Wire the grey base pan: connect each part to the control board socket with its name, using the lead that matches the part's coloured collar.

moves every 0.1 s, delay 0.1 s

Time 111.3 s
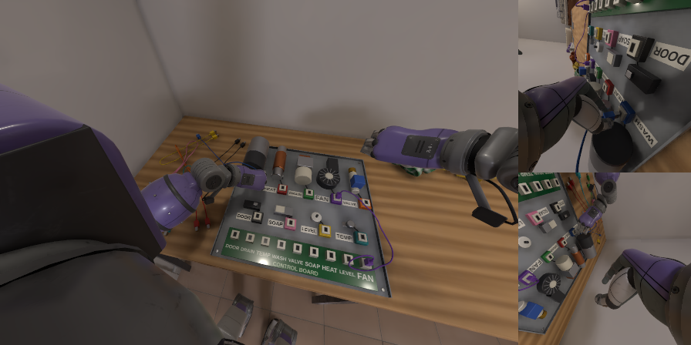C552 R569572323525567570406502533013t515527624i515567625m506544574r490540566e619519223 L499627344514569571404492527003t517467624i516442626m506456566r490458559e414593271 E528552

L500504500
L500504500500499500500
L500504500
L500503500500499500500t499496499m500500501r500501501
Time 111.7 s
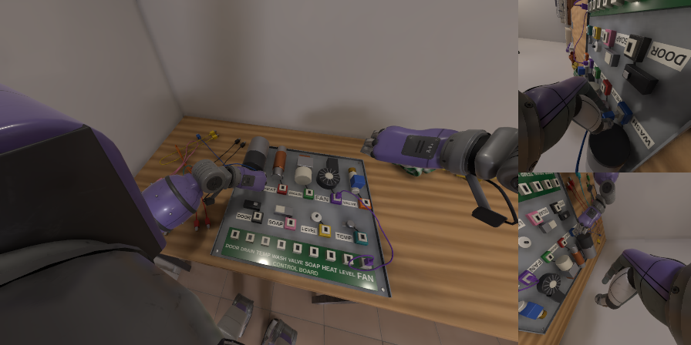C552 R569572323525567570406502533013t515527624i515567625m506544574r490540566e619519223 L499629344513569571404492526003t516467624i516442626m506456566r490458559e415593271 E528552

Lt500495499i501506498
Lt501494498i501508497m500500499r500500499
Lt502492498i501509497m500499498
L500500500t502491497i501510496r500499498
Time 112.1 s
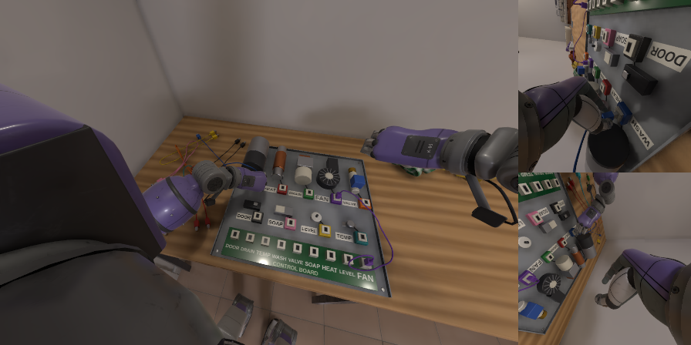C552 R569572323525567570406502533013t515527624i515567625m506544574r490540566e619519223 L499629344513569571404492525003t515467624i516442625m506456566r490458559e415594270 E528552

L499497500500501500500t502490497i502510496m500499498r500499498
L499494500500502500500m500500498
Lt501493498i501507498
Lt500496499i500504499
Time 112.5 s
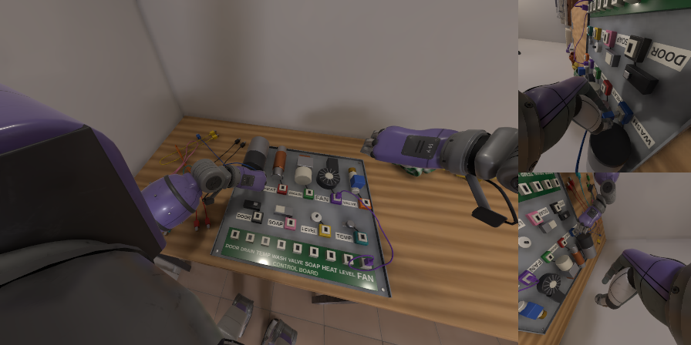C552 R569572323525567570406502533013t515527624i515567625m506544574r490540566e619519223 L499627344514569571404492527003t516467624i516442625m506455564r490457556e414593271 E528552

Lt500497499m500500501r500501501
Lm500500502r500501502
Lm500501503
Lr500500502
L500501500
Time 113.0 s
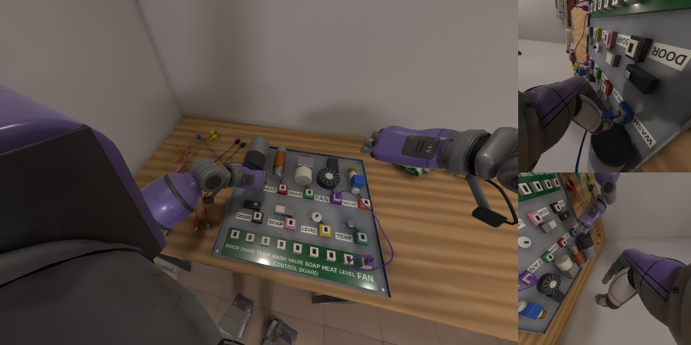C552 R569572323525567570406502533013t515527624i515567625m506544574r490540566e619519223 L499627344514569571404492527004t516467624i516442625m506456565r490458558e414593271 E528552

L501502499501500499500
L501503499
L500504500
L500504500500499500500
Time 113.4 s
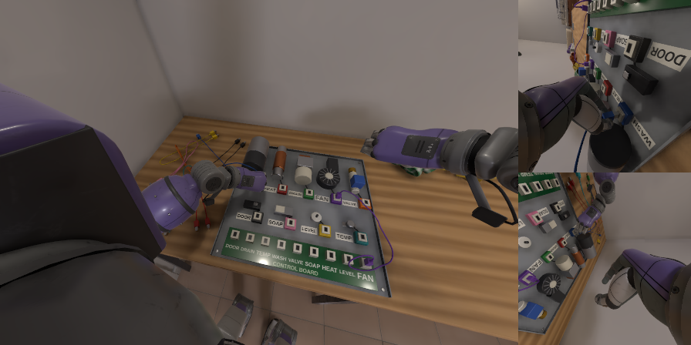C552 R569572323525567570406502533013t515527624i515567625m506544574r490540566e619519223 L499628344515569571404492527004t516467624i516442625m506456566r490458559e414593270 E528552

L500504500
Lt501496499m500500501
Lt502494499i501506498
Lt502493499i501507498m500499499r500500499
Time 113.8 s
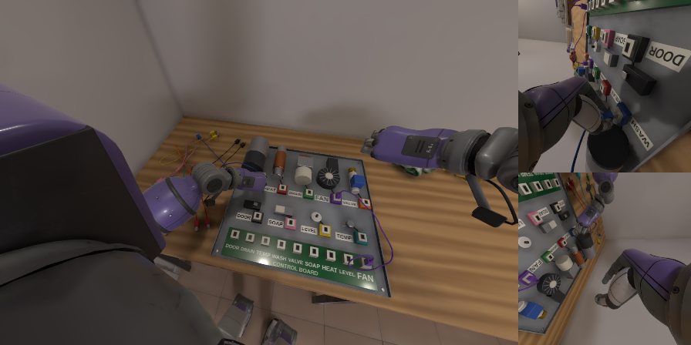C552 R569572323525567570406502533013t515527624i515567625m506544574r490540566e619519223 L499629344514568572404492526003t515467624i516442625m506456566r490458559e415593270 E528552

Lt502492498i501508497m500499498r500500498
L500501500499499500500t502489497i502511496r500499498
L500503500499497500500t502486496i502515495m500500498r500499498
L499505501500496500500
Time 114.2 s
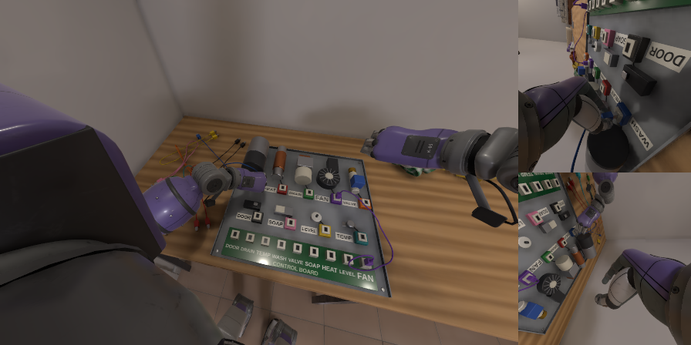C552 R569572323525567570406502533013t515527624i515567625m506544574r490540566e619519223 L499629344513569571404493525003t515467624i516442625m506455565r490457557e415593270 E528552

L498506500500495501500m500500498
L498507500500495501500t503486495
L498508500i503515494
L497507501
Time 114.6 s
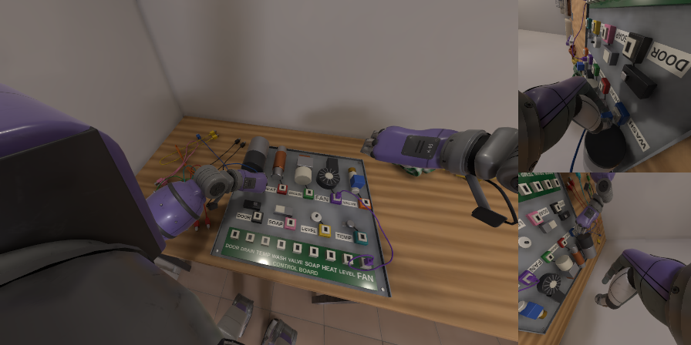C552 R569572323525567570406502533013t515527624i515567625m506544574r490540566e619519223 L499630344509568573402493519002t515466624i516442625m507455563r490457556e417596267 E528552

L497507501
hold
hold
L500502500t504488496r500500499e503502498
L501499499i502514495e504503499
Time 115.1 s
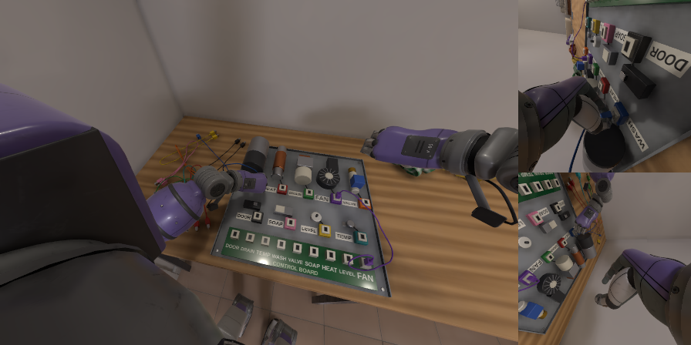C552 R569572323525567570406501533013t515527624i515567625m506544574r490540566e619519223 L499631344509568573402493519002t514465623i516442625m507455563r490457556e418596266 E528552

L501499500t501496499i500505499r499500500e503502500
Lt499500500i500499500r500500501
Lt499501500i500498500
Lt499501500i500498500
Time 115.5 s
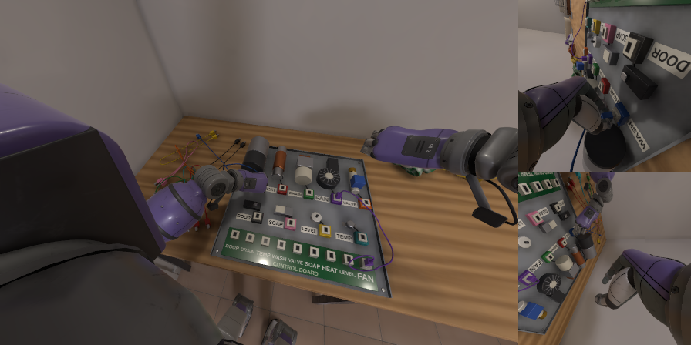C552 R569571323525567570406502533013t515527624i515567625m506544574r490540566e619519223 L499630344508569572402492519004t515467624i516441626m507455563r490457556e419597266 E528552

Lt500502500i500498500
Li500498500
hold
Li499498500m500501503r500501502
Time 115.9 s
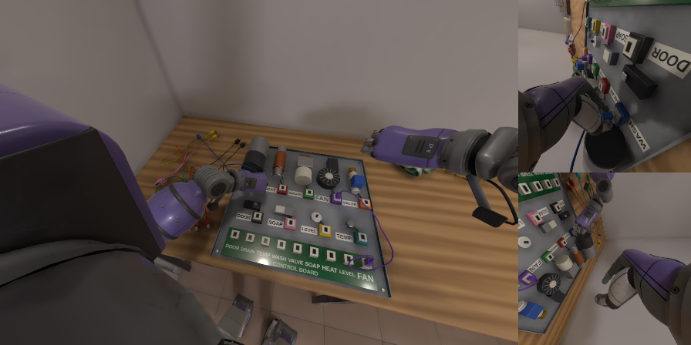C552 R569572323525567570406502533013t515527624i515567625m506544574r490540566e619519223 L499630344508569572402492519007t514469624i516438625m507455563r490457557e419597266 E528552

Li499498500m500500504r500501505
L500499499500501500500t501501500m500502506r500501505
L499493499500505500500m500500507r500501505
L498487499500509500500m500500504r500501504
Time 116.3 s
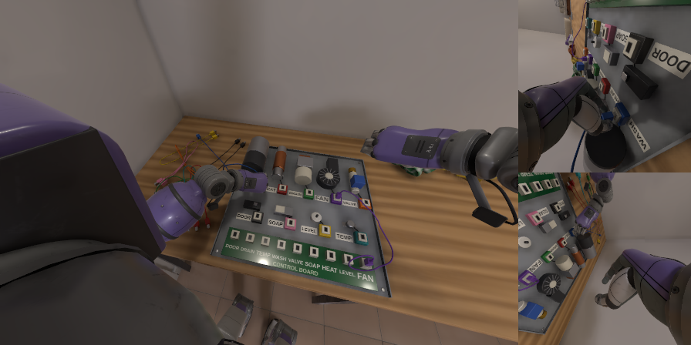C552 R569572323525567570406502533013t515527624i515567625m506544574r490540566e619519223 L499630344509569572402492520008t515469624i515436626m507457568r490458561e419597266 E528552

L498487500m500499504r500501504
L499491500
L500495500
Lt500501501m500500502
